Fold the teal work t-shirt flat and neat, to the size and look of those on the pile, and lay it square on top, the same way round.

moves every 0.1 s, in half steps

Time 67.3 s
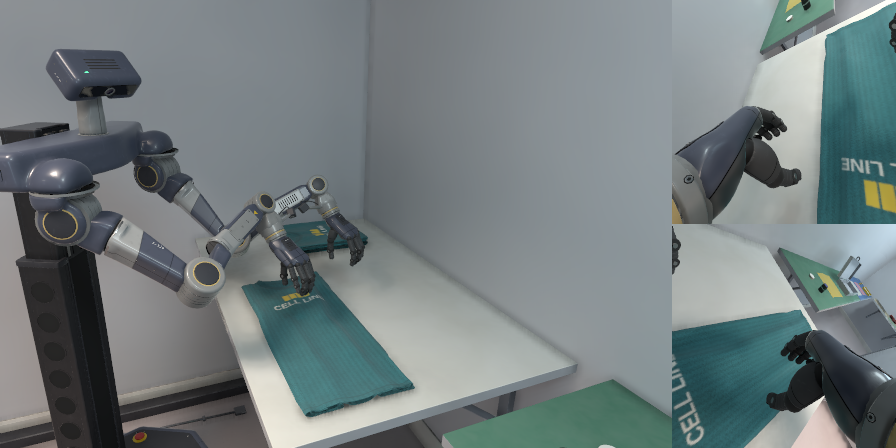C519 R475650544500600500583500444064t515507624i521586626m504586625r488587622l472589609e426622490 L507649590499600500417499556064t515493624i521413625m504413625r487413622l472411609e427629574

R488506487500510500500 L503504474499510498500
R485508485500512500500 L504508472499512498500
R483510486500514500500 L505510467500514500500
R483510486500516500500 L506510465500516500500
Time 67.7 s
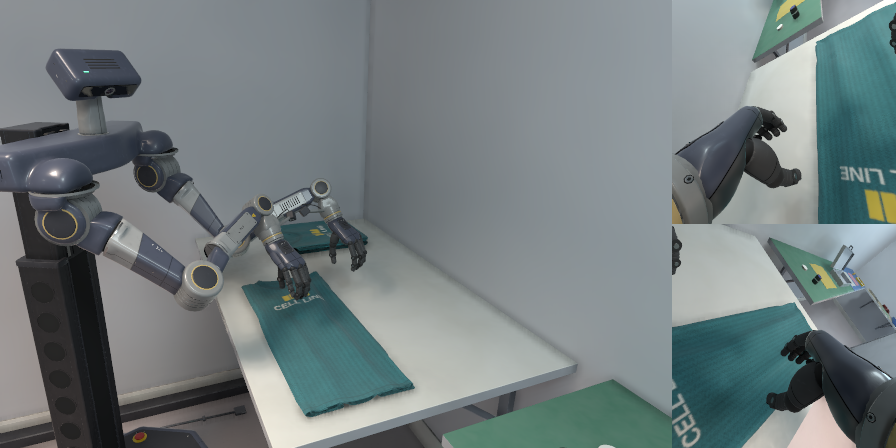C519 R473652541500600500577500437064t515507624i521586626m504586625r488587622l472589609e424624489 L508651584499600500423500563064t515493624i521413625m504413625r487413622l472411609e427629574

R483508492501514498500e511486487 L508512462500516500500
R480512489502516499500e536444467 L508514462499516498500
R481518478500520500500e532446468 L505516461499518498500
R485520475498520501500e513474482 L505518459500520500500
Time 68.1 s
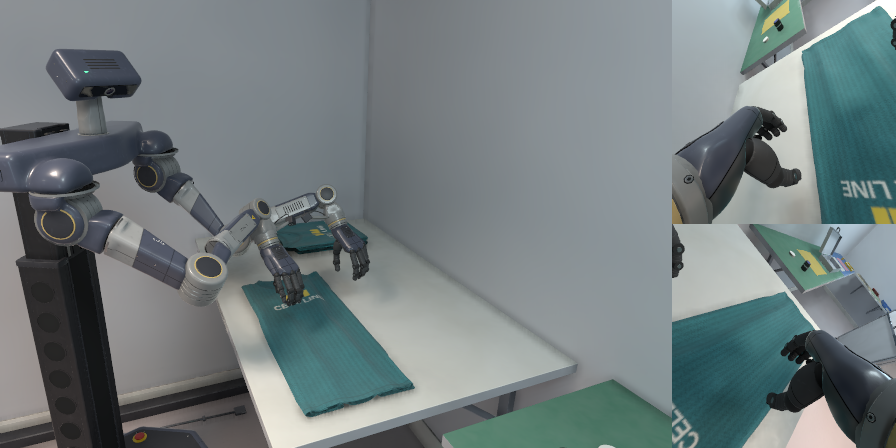C519 R469655538501600500568500427064t515507624i521586626m504586625r488587622l472589609e429617485 L511655576500600500432500573064t515493624i521413625m504413625r487413622l472411609e427628573

R482520482501518502500e508486491 L504518457500518500500
R483520484501518502500e508484491 L504520457499518498500
R483520486500518500500e505488494 L504522455499518498500
R483522486500518500500e503494495 L505522453500516500500
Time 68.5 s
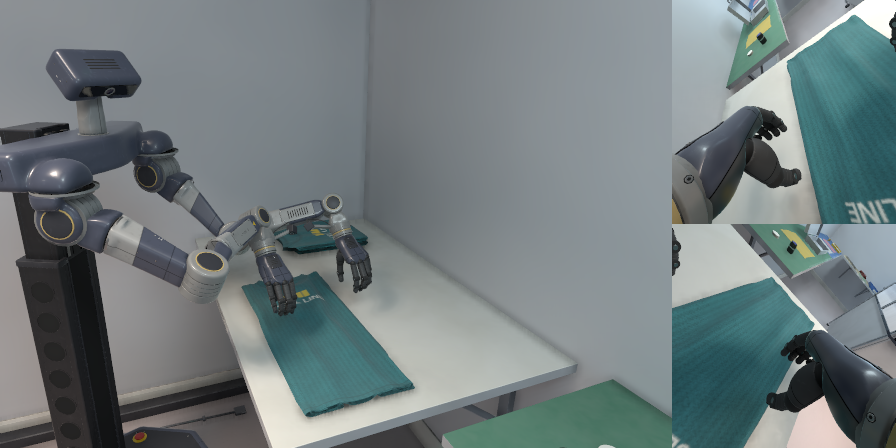C519 R466660535501600500557500418064t515507624i521586626m504586625r488587622l472589609e430615483 L512660567500600500443500582064t515493624i521413625m504413625r487413622l472411609e428627572

R483526486500516500500e501500496 L503526451500516500500
R483528486500516500500e497506497 L501528454499516498500
R486528487501516502500e494510500 L501526460499516498500
R489528491500514500500e492514502 L501524466500514500500e509492510
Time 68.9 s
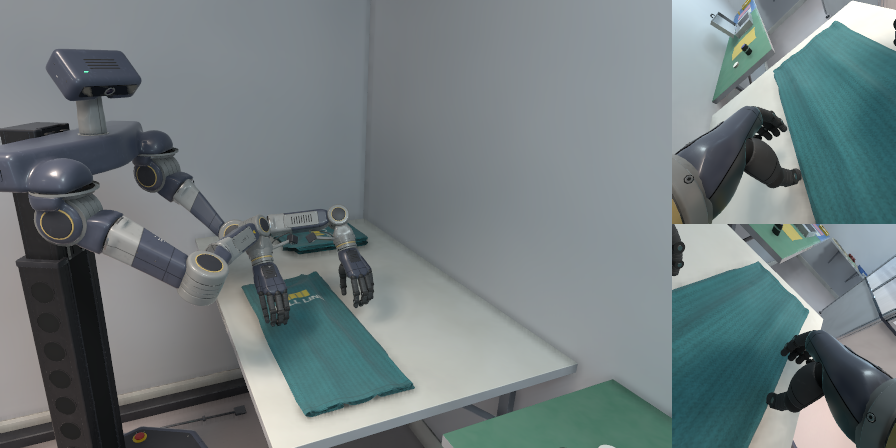C519 R463666532500600500546500411064t515507624i521586626m504586625r488587622l472589609e429616482 L513666557500600500454500589064t515493624i521413625m504413625r487413622l472411609e429625571

R490526495500512500500e493514506 L500524477500512500500e509496518
R493526498500510500500 L497526490500510500500e507498519
R498524499500506500500 L497524497499506498500e504500515
R498522501 L498524499e503502512
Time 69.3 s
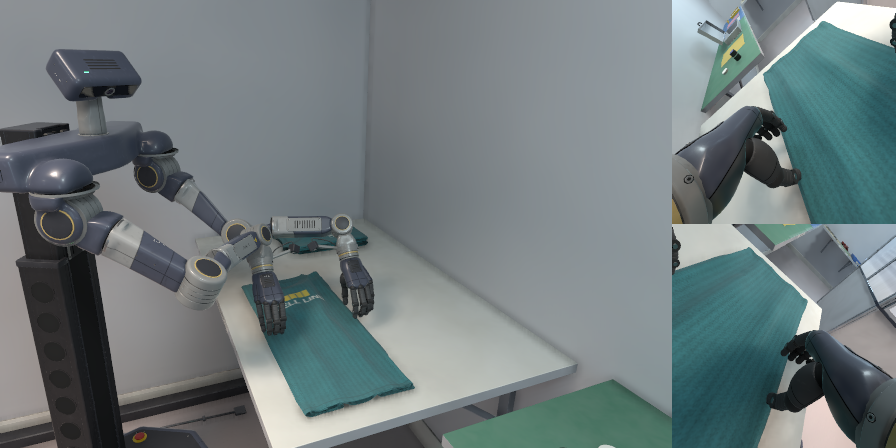C519 R462672531500600500540500408064t515507624i521586626m504586625r488587622l472589609e428619483 L513672553500600500460500592064t515493624i521413625m504413625r487413622l472411609e430625574

R498520501 L498522501e503500510
R498520499500500500500 L498518499500500500500
R498512499 L496510499
R498504499
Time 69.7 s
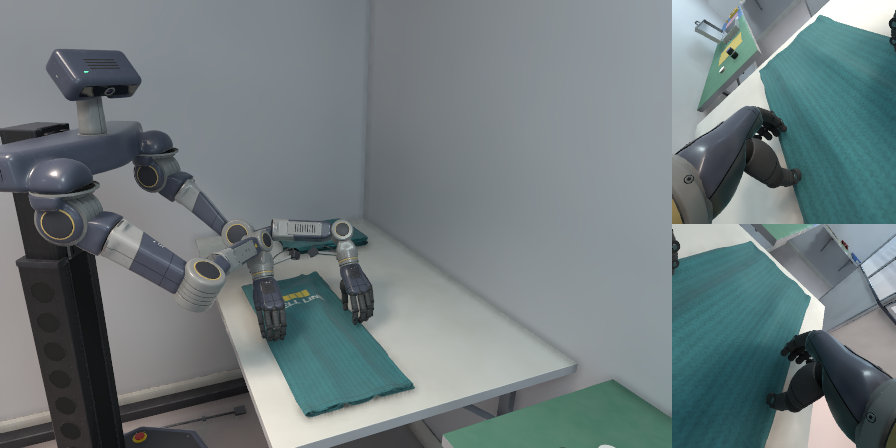C519 R462676531500600500540500408064t515507624i521586626m504586625r488587622l472589609e427620483 L513676553500600500461500592064t515493624i521413625m504413625r487413622l472411609e430625576

hold
L498498499
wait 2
R500502500 L498502501
R501506502 L496508501
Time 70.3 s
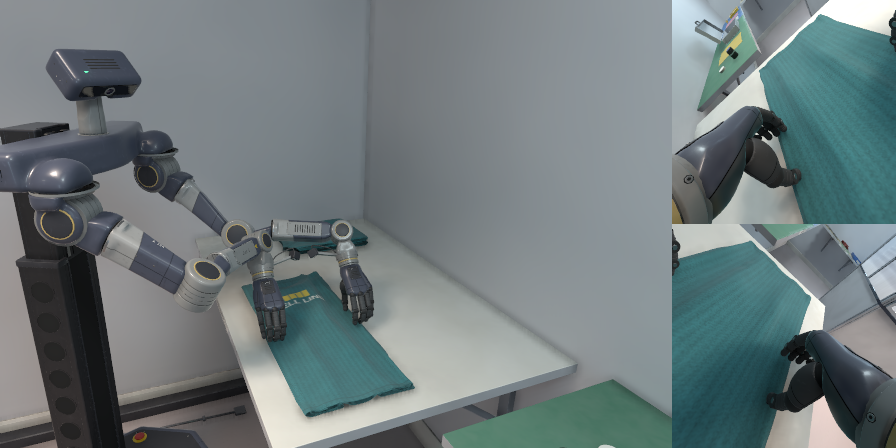C519 R462676531500600500540500408064t515507624i521586626m504586625r488587622l472589609e427620483 L513676553500600500461500592064t515493624i521413625m504413625r487413622l472411609e430625576

R501508502 L496508501
hold
R498502499 L498502499
R498504499 L498504499
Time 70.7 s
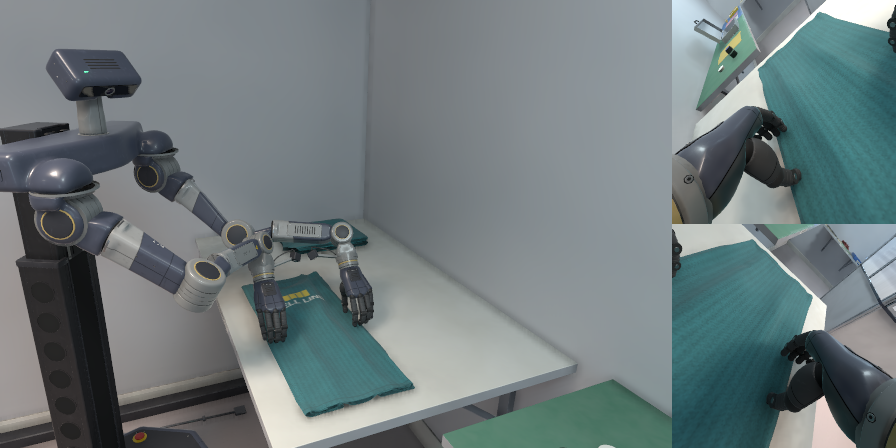C519 R462678532500600500540500408064t515507624i521586626m504586625r488587622l472589609e427621484 L513678553500600500461500592064t515493624i521413625m504413625r487413622l472411609e430626576

R498504499
R498504499 L496500501
L496502499
R498504499 L498502499
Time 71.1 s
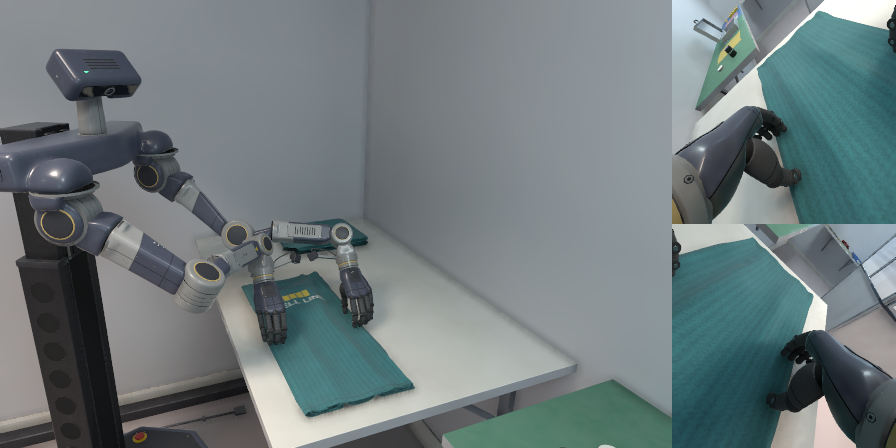C519 R462679531500600500540500408064t515507624i521586626m504586625r488587622l472589609e426621484 L513679554500600500461500592064t515493624i521413625m504413625r487413622l472411609e430626576

R498506501 L498502499
R498506501 L498502501
hold
R498502499 L496502501
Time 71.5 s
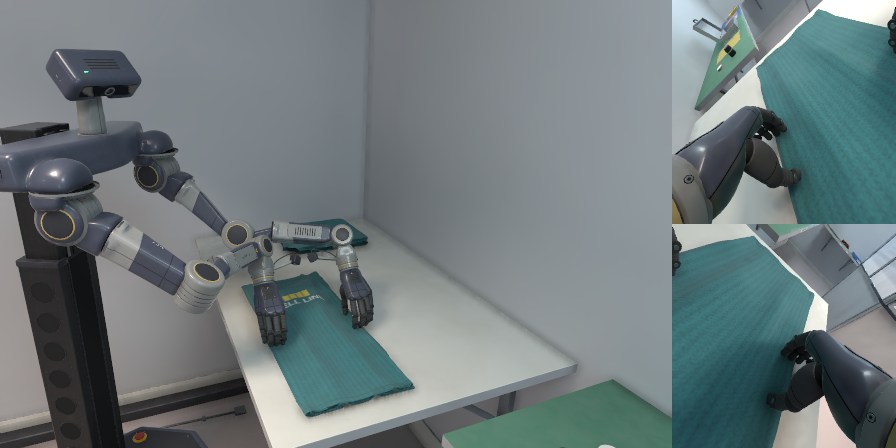C519 R462680532500600500540500408064t515507624i521586626m504586625r488587622l472589609e426622484 L513680553500600500461500592064t515493624i521413625m504413625r487413622l472411609e430626576

Rm500501500
R498502501 L498502499
R498504501 L498504499
Rm501501500
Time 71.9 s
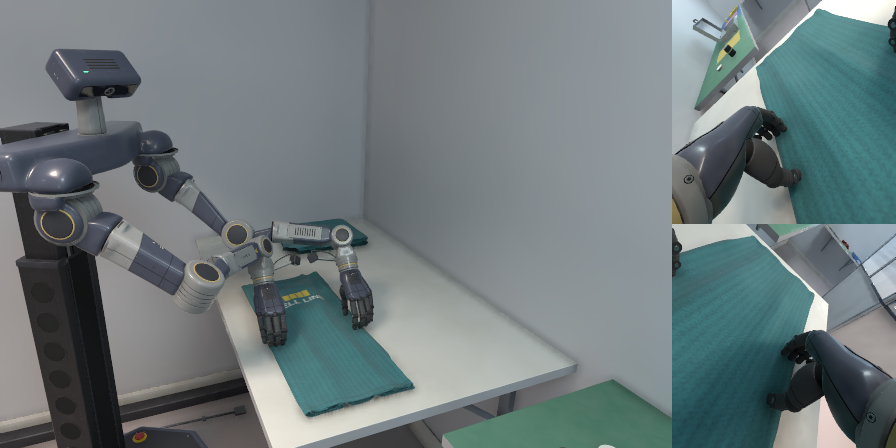C519 R462680532500600500540500408064t515507624i521586626m504586625r488587622l472589609e426622484 L513680553500600500461500592065t515493624i521413625m504413625r487413622l472411609e430626576

Lt501500500
L498504499
Rt500499500i499500500m500500501 L498506499
R499504498 Lt501500500m500500501
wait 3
Rt500501500m500500501l500501500 Lt501499500i500501500m500501500r500501500l500501500
Rt500505500i500496500m500495500r500495500l500497500 Lt500495500i500506500m500505500r500505500l500505500
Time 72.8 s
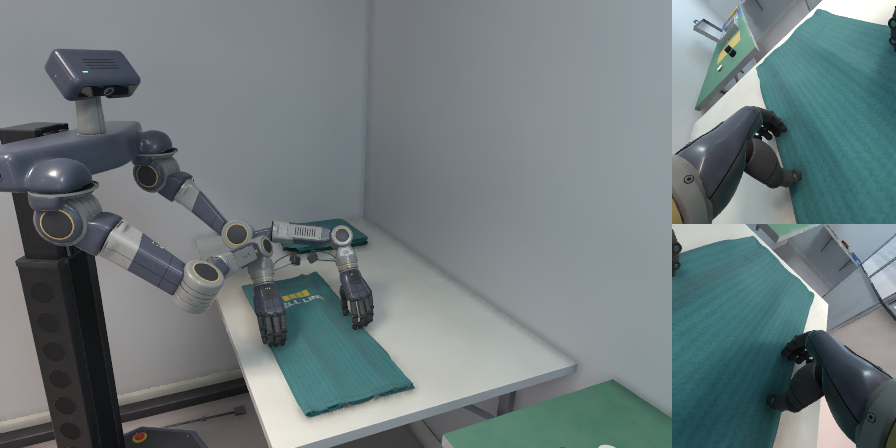C519 R462680531500600500540500408064t515507624i521586626m504586626r488587622l473589609e426622484 L513681553500600500461500592064t515493624i521414625m504414625r487414622l472412609e430626576

Rl500497500
R498504501t500506500i500495500m500495500r500495500l500499499 Lt500495500i500506500m500505500r500505500l500504500
Rt500505500i500495500m500495500r500495500l499502499 L496506501t500495500i500505500m500505500r500505500l500505500
Rt500505500i500495500m500495500r500495500l499503498 Lt500495500i500505500m500505500r500505500
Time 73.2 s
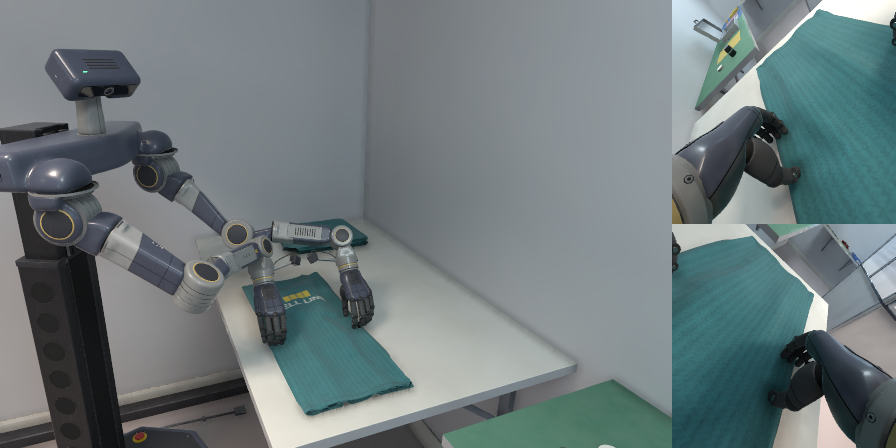C519 R462680531500600500540500408054t515512624i521581625m504580625r488580622l473583611e426622484 L514681553500600500460500592054t515489624i521420625m504420625r487421622l472419609e430626576

Rt500505500i500495500m500495500r500495500l499506498 Lt500495500i500505500m500505500r500505500l500504500
Ri500495500m500495500r500495500l499508498 Lt500495500i500505500m500505500r500505500l500505500
R498506499t500505500i500495500m500495500r500495500 Lt500495500i500505500m500505500r500505500
Ri500495500m500495500r500494500 Lt500495500i500505500m500505500r500506500l500505500
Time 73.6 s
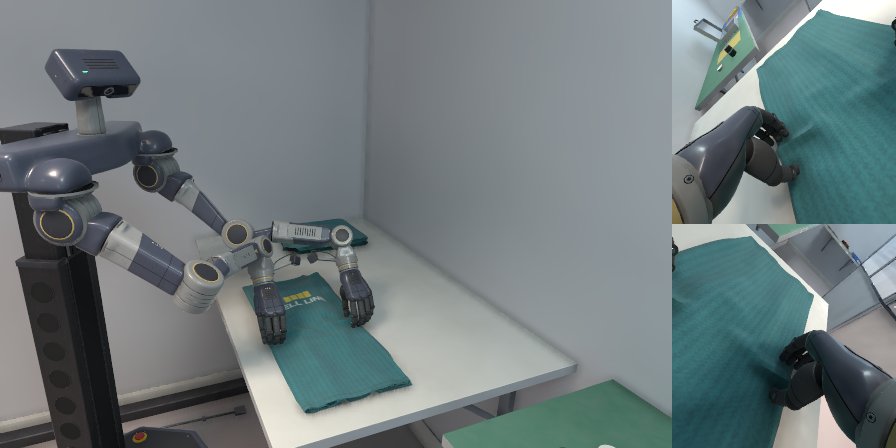C519 R462680531500600500540500408046t515515624i521576626m504575625r488574622l472589609e426622484 L514681553500600500460500592046t515486624i521424625m504426625r487426622l472424609e430626576

R498504501t500505500i500494500m500495500r500494500 Lt500495500i500505500m500505500r500506500l500505500
Rt500505500i500494500m500495500r500494500 Lt500495500i500505500m500505500r500506500l500505500
Ri500494500m500495500r500494500 Lt500495500i500505500m500505500r500506500l500505500
Rt500505500i500494500m500496500r500494500 Lt500494500i500505500m500505500r500506500l500505500
